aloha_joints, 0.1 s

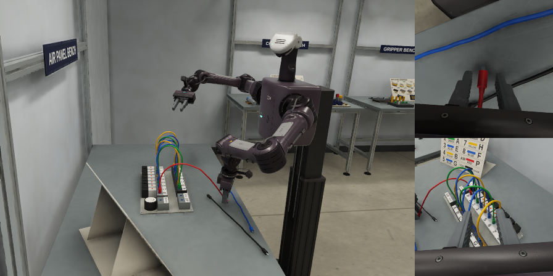R joints 108 95 -99 108 -46 41 -115, 498 -309 346, 44 76 -47, 87 -50 0, 33. L joints 63 46 -92 121 -69 -25 134, 322 92 27, 1 -18 -98, 41 90 -16, 33. Torso joints 772. Base. Camera 705 1451 742, -20 -93 -30, -98 19 5
[1.096, 0.796, -1.610, 2.115, -1.212, -0.435, 2.344, 0.30, 1.885, 1.656, -1.731, 1.888, -0.800, 0.710, -2.014, 0.30, 0.772, 0.000, 0.000, 0.000]

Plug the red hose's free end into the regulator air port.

[1.106, 0.805, -1.601, 2.133, -1.228, -0.425, 2.359, 0.30, 1.886, 1.657, -1.731, 1.889, -0.800, 0.710, -2.014, 0.30, 0.772, 0.000, 0.000, 0.000]
